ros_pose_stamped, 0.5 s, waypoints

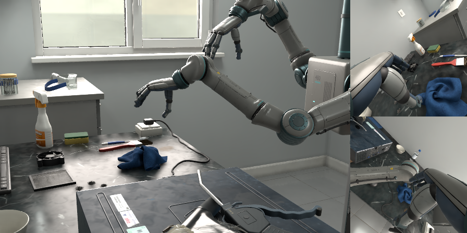R 493 0 376, 0 0 -100, 94 35 0, 93, tips 15 -10 122, 21 103 119, 4 105 123, -13 105 119, -28 101 98. L 734 -26 201, 31 -16 -94, -86 38 -35, 80, tips 15 0 122, 21 -95 122, 4 -95 123, -12 -95 120, -28 -95 102. Camera 855 1217 469, -15 -96 -23, -99 16 0
right_pose: {position: {x: 0.4931, y: -0.0002, z: 0.3756}, orientation: {x: 0.572, y: 0.820, z: 0.001, w: 0.000}}
right_gripper: {position: 0.0931}
right_thumb: {thumb_x: 0.0148, thumb_y: -0.0097, thumb_z: 0.1220}
right_index: {index_x: 0.0213, index_y: 0.1034, index_z: 0.1191}
right_middle: {middle_x: 0.0039, middle_y: 0.1051, middle_z: 0.1229}
right_ring: {ring_x: -0.0126, ring_y: 0.1054, ring_z: 0.1195}
right_little: {little_x: -0.0284, little_y: 0.1015, little_z: 0.0984}
left_pose: {position: {x: 0.7344, y: -0.0265, z: 0.2005}, orientation: {x: -0.537, y: 0.825, z: -0.153, w: 0.089}}
left_gripper: {position: 0.0799}
left_thumb: {thumb_x: 0.0150, thumb_y: 0.0000, thumb_z: 0.1218}
left_index: {index_x: 0.0210, index_y: -0.0946, index_z: 0.1215}
left_middle: {middle_x: 0.0038, middle_y: -0.0952, middle_z: 0.1228}
left_ring: {ring_x: -0.0122, ring_y: -0.0951, ring_z: 0.1198}
left_little: {little_x: -0.0282, little_y: -0.0950, little_z: 0.1019}

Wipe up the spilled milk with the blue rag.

right_pose: {position: {x: 0.4930, y: -0.0001, z: 0.3757}, orientation: {x: 0.572, y: 0.820, z: 0.001, w: 0.000}}
left_pose: {position: {x: 0.7254, y: -0.0239, z: 0.2099}, orientation: {x: -0.538, y: 0.824, z: -0.153, w: 0.091}}
left_gripper: {position: 0.0804}
left_thumb: {thumb_x: 0.0147, thumb_y: 0.0003, thumb_z: 0.1220}
left_middle: {middle_x: 0.0035, middle_y: -0.0957, middle_z: 0.1232}
left_little: {little_x: -0.0282, little_y: -0.0952, little_z: 0.1020}
